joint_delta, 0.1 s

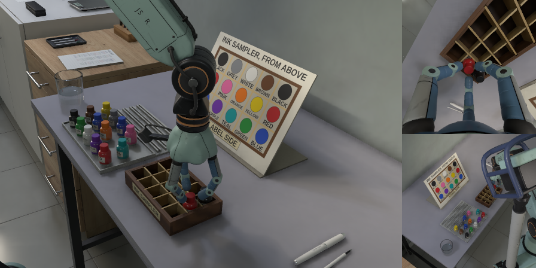R joints 6 45 88 1 39 -52, 541 -63 818, 0 0 -100, 71 70 0, 28, tips 0 -22 146, 18 11 147, -20 11 146. Torso joints 274. Base. Camera 479 -731 1343, 10 86 -51, 100 -9 4

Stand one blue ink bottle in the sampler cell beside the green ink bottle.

R485472525496504518507t500497500i504502500m498501500 B500500500
